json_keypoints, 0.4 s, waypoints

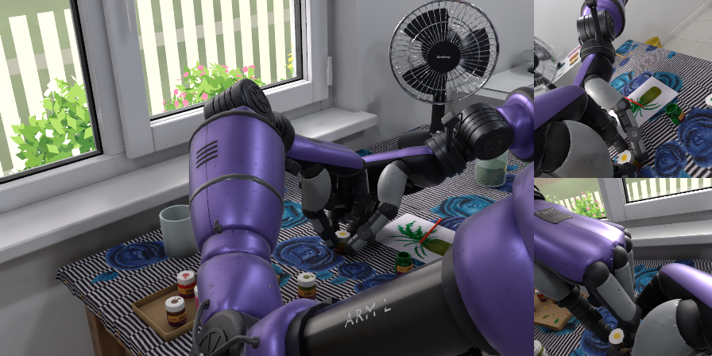R 732 -5 26, -7 73 -68, 100 9 0, 7, tips 26 58 217, 27 103 219, 11 79 109, -18 75 98, -39 74 89. L 731 11 44, 0 -12 -99, 9 99 -12, 4, tips 26 -69 217, 26 -119 219, 12 -79 110, -17 -75 98, -39 -74 89. Camera 19 740 610, 72 -57 -40, -64 -77 -5
{"right": {"points": [740.0, -92.2, 108.4, 718.5, -6.2, 26.3, 745.7, -3.8, 26.2], "thumb": [26.0, 57.5, 216.8], "index": [27.5, 103.3, 218.8], "middle": [11.4, 78.6, 108.9], "ring": [-17.6, 75.3, 97.8], "little": [-38.7, 73.5, 88.7]}, "left": {"points": [731.8, 25.4, 163.4, 732.3, 23.4, 42.9, 730.2, -0.5, 45.7], "thumb": [25.8, -68.5, 216.9], "index": [26.5, -118.6, 218.9], "middle": [11.5, -79.2, 109.5], "ring": [-17.4, -75.2, 98.1], "little": [-38.5, -73.7, 88.8]}}

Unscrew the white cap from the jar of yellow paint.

{"right": {"points": [739.8, -92.7, 103.9, 721.8, -6.7, 21.6, 741.7, -5.0, 21.4], "thumb": [28.0, 91.5, 204.9], "index": [33.2, 69.4, 204.9], "middle": [11.2, 79.1, 108.4], "ring": [-18.1, 75.1, 96.6], "little": [-37.8, 73.4, 88.8]}, "left": {"points": [731.4, 24.8, 162.3, 731.6, 20.8, 42.0, 730.8, 1.0, 44.3], "thumb": [31.0, -101.7, 203.7], "index": [32.0, -84.6, 208.9], "middle": [11.5, -78.7, 109.0], "ring": [-17.5, -74.9, 98.3], "little": [-37.7, -73.7, 88.7]}}
